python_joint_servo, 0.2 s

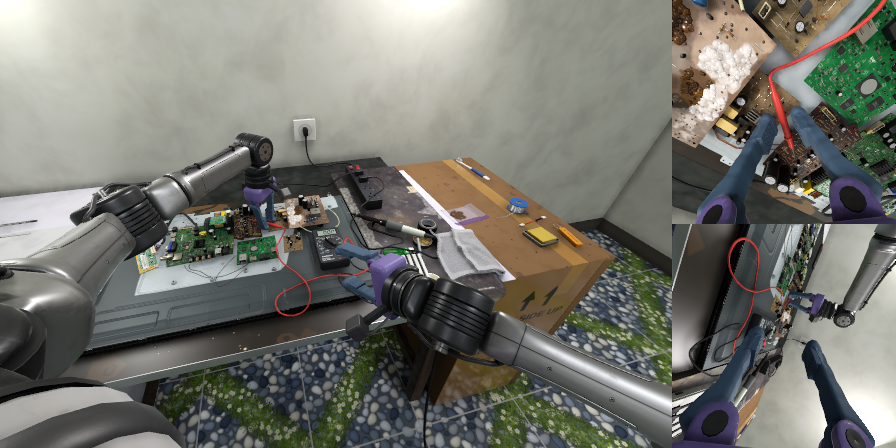R joints 64 9 -86 101 -153 35 -47, 435 210 159, 34 86 -38, 16 34 93, 50. L joints 60 50 -50 54 66 -91 100, 565 541 49, 0 0 -100, -97 -22 1, 20. Torso joints 145. Camera 114 45 529, 68 41 -61, 52 -86 0
right.servo_j([1.122, 0.149, -1.502, 1.762, -2.678, 0.602, -0.813])
right.gripper.move(0.050)
left.servo_j([1.042, 0.881, -0.879, 0.941, 1.155, -1.590, 1.737])
left.gripper.move(0.020)
torso.move(0.145)

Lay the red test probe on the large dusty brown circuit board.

left.servo_j([1.040, 0.880, -0.878, 0.939, 1.154, -1.588, 1.745])
left.gripper.move(0.007)
